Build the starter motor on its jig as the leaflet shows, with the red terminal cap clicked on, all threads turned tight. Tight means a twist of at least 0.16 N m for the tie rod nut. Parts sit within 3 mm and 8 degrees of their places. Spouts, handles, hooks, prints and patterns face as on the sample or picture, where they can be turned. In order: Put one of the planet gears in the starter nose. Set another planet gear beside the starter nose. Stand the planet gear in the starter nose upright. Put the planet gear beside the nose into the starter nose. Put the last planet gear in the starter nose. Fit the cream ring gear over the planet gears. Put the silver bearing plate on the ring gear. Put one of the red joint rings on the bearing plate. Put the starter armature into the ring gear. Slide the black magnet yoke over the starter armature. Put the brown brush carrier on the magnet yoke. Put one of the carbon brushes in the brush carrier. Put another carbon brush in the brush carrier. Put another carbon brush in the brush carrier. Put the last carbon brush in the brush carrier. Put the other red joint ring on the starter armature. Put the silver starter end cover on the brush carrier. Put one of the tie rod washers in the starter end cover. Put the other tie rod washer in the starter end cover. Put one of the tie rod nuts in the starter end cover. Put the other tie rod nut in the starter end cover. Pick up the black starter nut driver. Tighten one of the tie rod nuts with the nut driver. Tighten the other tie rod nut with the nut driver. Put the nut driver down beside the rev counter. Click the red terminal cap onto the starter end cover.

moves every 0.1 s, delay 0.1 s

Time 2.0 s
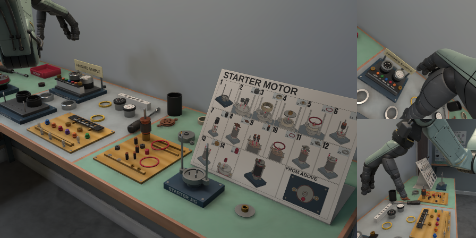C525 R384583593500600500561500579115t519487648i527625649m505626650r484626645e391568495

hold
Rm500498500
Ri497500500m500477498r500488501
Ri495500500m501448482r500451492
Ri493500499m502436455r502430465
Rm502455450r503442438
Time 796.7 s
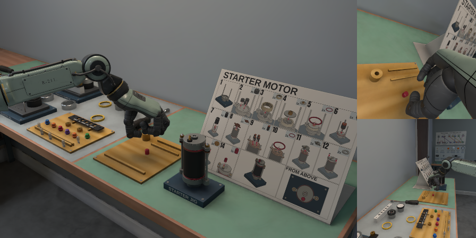C525 R475634490502600501600498509014t522533628i523580630m508552589r487548580e366579446

Rt500499500i500496500
Rt500502500
Rt500504500
R500501500t500501500
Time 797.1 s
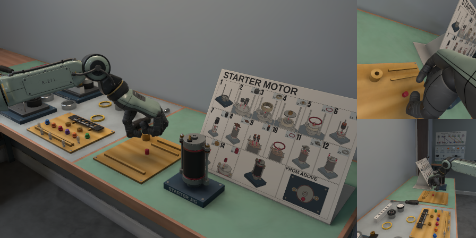C525 R475634490502600500600498509012t522533629i523577631m508552589r487548580e366579446

R500508500t501502499i501496499m500500498r500500498
R500516499t500501500i500499500m500501500r500500499
R500520499t500501500i500499500
R500521500i500502500r500500501
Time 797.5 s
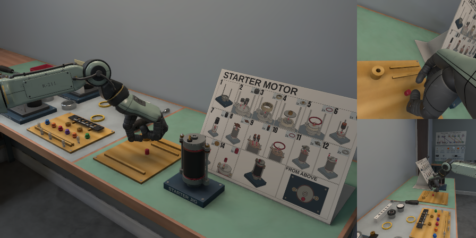C525 R475638490501600500600499509009t522536628i524575630m508552588r487548579e366579446

R500517500i500501500m500500501
R500512500
R500507500
hold
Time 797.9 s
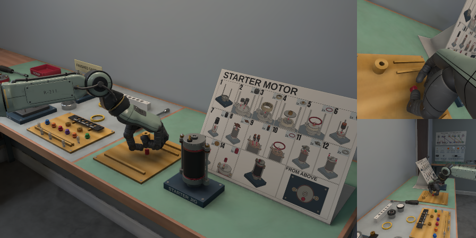C525 R475645490501600500600499509009t522536628i524576630m508552589r487548580e367579446

hold
R500500500499500500500
hold
hold
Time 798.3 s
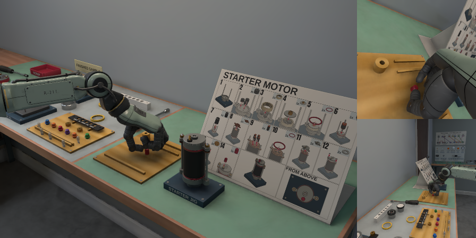C525 R475646490501600500600499509010t522536628i524576630m508552589r487548580e367579446

Rt500501500i500499500
Rt500505500i500495500
hold
Ri501495500
Ri501495500
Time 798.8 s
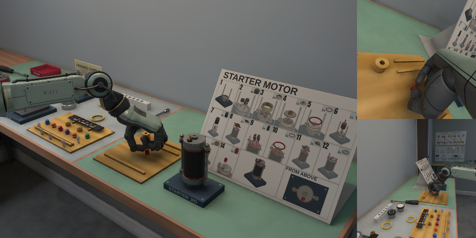C525 R475646490501600500600499509003t522540628i524571631m508552589r487548580e367579446

Ri501495500
Rt500502500i500495500
Rt500504500i500495500
Rt500500499i500499500
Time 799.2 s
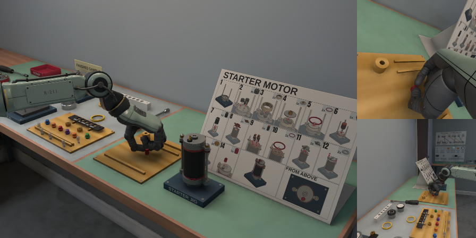C525 R475645490502600500600499509000t522541629i525567631m508552589r487548580e367579446

Rt500503498i500498498m500500499r500500499
Rt501505497i501496496m500500496r500500496
Ri501495497
Rt501507497i501494497m500500496r500500496
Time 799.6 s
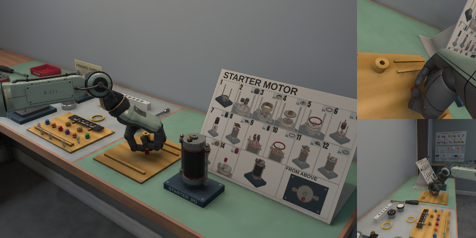C525 R475646490501600500600499509000t522541628i525567630m508553586r487548576e367579446

Rm500500496r500500497
Rm500500496r500500497
Rm500500496r500500497
Rm500500496r500501497
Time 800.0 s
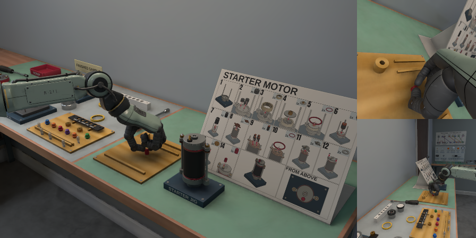C525 R475646490501600500600499509000t522541629i525567631m508553582r487548573e367579446

R500499500
R500493500m500500497r500501497
R500487500
R500485500m500501498r500501498
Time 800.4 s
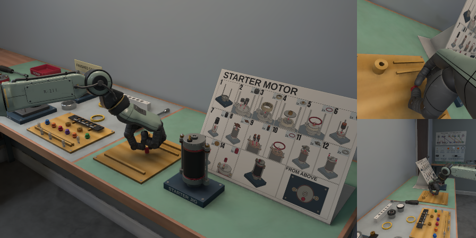C525 R475643490502600500600499509000t522541629i525567631m508553577r487550569e367579446

R500485500
R500490500m500501499r500502499
hold
hold
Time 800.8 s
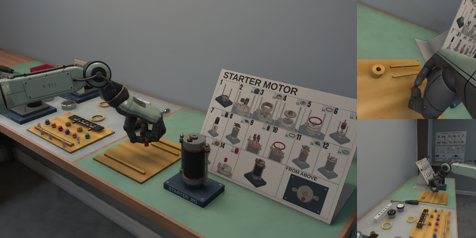C525 R475638490502600500600499509000t522541629i525567631m508554576r487551568e366579446

R503494496
R507487490
R512478483
R516471478
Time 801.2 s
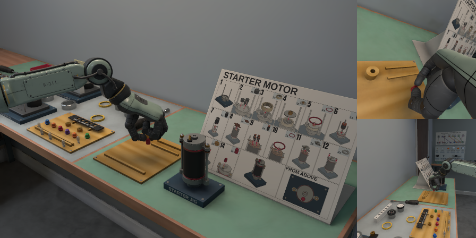C525 R477635487501600500600499509000t522541629i525567631m508554576r487552568e367579446

R519467474
R520467472
R520468470
R521469469
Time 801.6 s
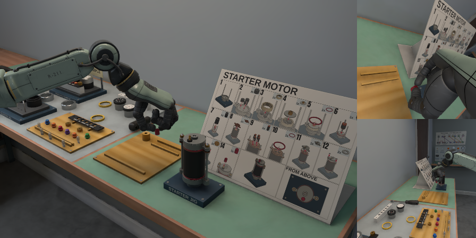C525 R486618474502600500600498509000t522541629i525567631m508554576r487552568e374577445

R522472467
R523474466
R523478464
R523482463
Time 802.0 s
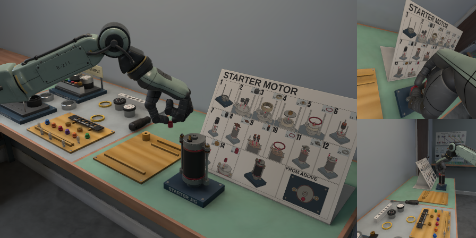C525 R496607459501600500600499509000t522541629i525567631m508554576r487552568e384574442

R522486463
R520490466
R514497475
R508503486
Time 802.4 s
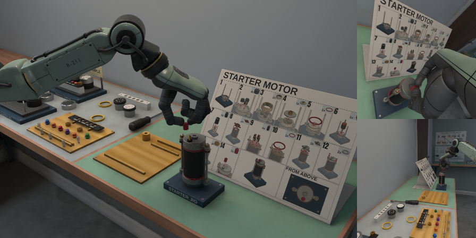C525 R504603445501600500600499509000t522541629i525567631m508554576r487552568e391571438

R503504494
hold
hold
R500502501501500500500
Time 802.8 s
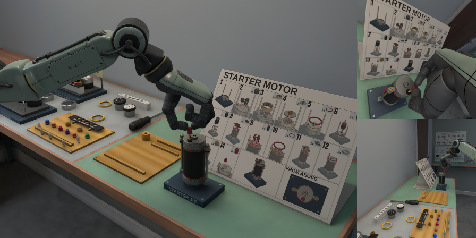C525 R506604443501600500600499509000t522541629i525567631m508554576r487552568e393571437

R500504501
R500505500501500500500
R500504500
R500504500
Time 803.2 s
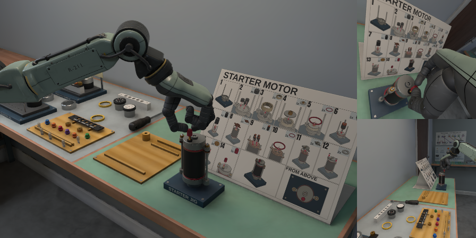C525 R506606443501600501600499509000t522541629i525567631m508554576r487552568e392571437

R500504501
hold
hold
hold
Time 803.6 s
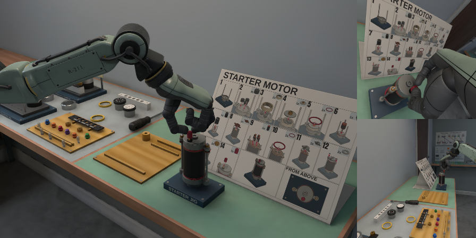C525 R506607443501600501600499509000t522541629i525567631m508554576r487552568e392571437

hold
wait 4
R500502499
R500504499
R500504500
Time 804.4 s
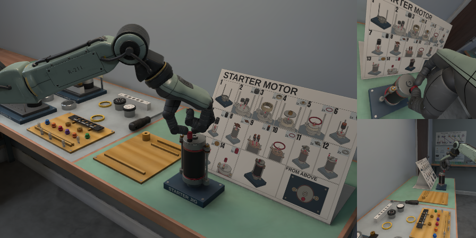C525 R506608443501600501600499509000t522541629i525567631m508554576r487552568e392571437

R500503500
R500502500
hold
R500502500
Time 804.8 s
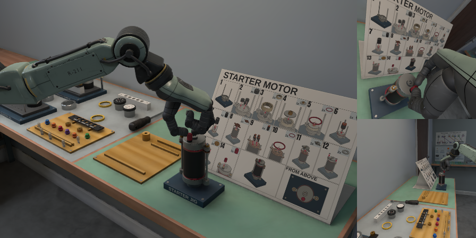C525 R506608443501600501600499509000t522541629i525567631m508554576r487552568e392571437

hold
hold
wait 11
R500502500501500500500t501509496i501493497
R499503499502500499500t501513493i502489494m500500501r500499501
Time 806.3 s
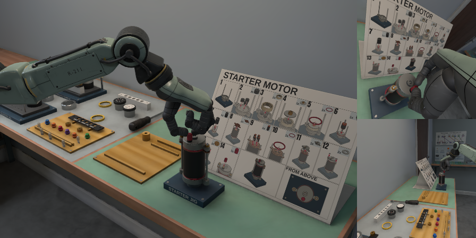C525 R506608443501600501600498509000t522541628i525567631m508554576r487552568e392571437

R499504499502500498500t502516492i503486493
R499504499502500498500i503486492m501500500
R499505499502500499500m500500499r500501499
R499506499502500499500
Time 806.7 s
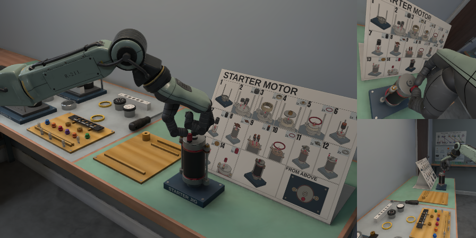C525 R506608443504600504600496509000t522541628i525567631m508554577r487551568e390572436

R499510500
R499513500
R499513500
hold
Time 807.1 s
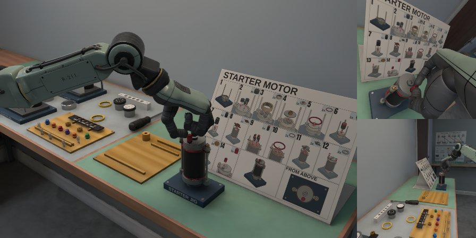C525 R506609443506600506599494509000t522541628i525567630m508554576r487552567e389572436

hold
R500506501499500502500
R500501501498500502500
R500499501498500502500
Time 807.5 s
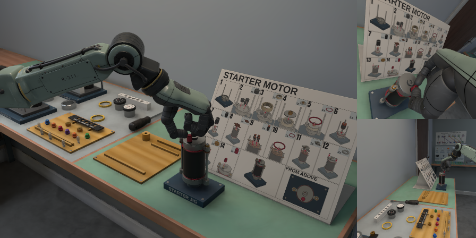C525 R506609443505600506599494509000t522541628i525567630m508554576r487552567e389572436

R500498501498500502500
R501497501498500502500i503485491
R501496501498500502500
hold
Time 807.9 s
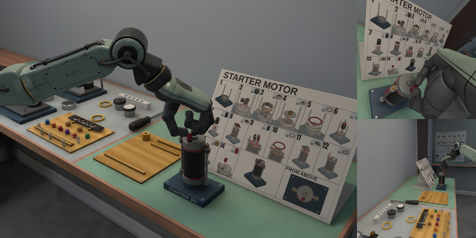C525 R506608443502600502600498509000t522542629i525567631m508554576r487552567e392571437

hold
hold
hold
hold
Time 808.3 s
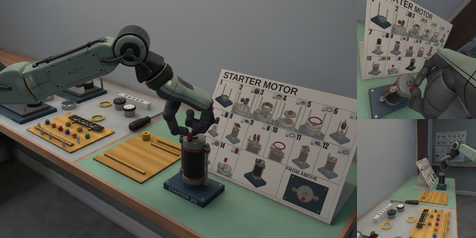C525 R506608443501600501600499509000t522542629i525567631m508554576r487552567e392571437

hold
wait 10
R500498500
hold
hold
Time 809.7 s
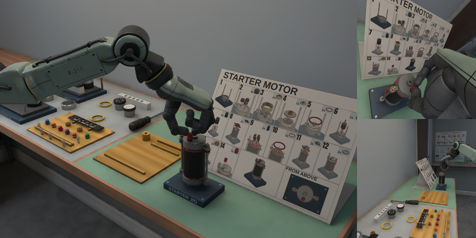C525 R506608443501600501600499509000t522542629i525567631m508554576r487552567e392571437

hold
hold
hold
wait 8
R499500500
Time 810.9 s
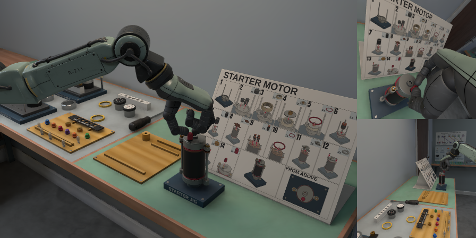C525 R506608443501600501600499509000t522542629i525567631m508554576r487552567e392571437

R499502500
hold
hold
hold
